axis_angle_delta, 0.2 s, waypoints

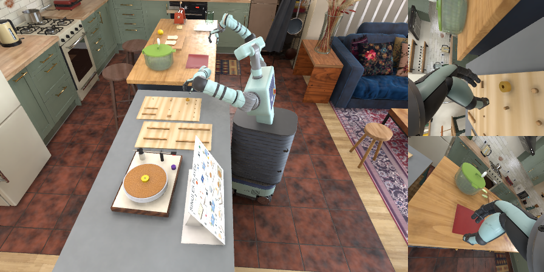R 497 -330 324, 0 0 -100, 98 -20 0, 37, tips 13 14 105, 20 64 106, 5 64 106. L 574 53 94, 22 45 -87, -91 41 -2, 38, tips 13 -14 104, 20 -65 106, 5 -64 105. Base. Camera -37 1511 1089, 23 -70 -68, -95 -32 1

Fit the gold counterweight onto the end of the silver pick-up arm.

right position: 0.0 0.1 0.0; gripper: 3.8; thumb: 0.0 0.0 0.0; middle: 0.0 0.0 0.0
left position: 0.0 -0.5 -2.8; rotation: 0.13 0.15 -0.98 5.4; thumb: 0.0 0.0 0.0; middle: 0.0 0.0 0.0
base: 0.0 0.0 0.0
